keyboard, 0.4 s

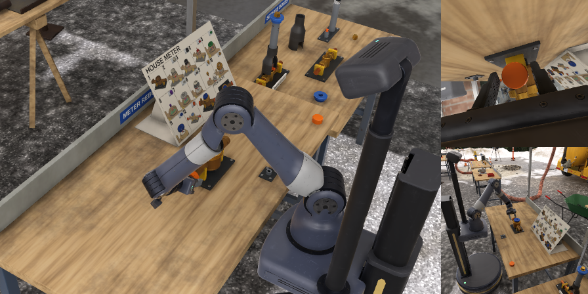R -19 1258 1336, 40 57 72, -87 0 49, 52. Base. Camera 1314, 4 64 76, 100 -6 0

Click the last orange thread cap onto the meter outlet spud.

> a1 r28 s13 k1 e1 j1
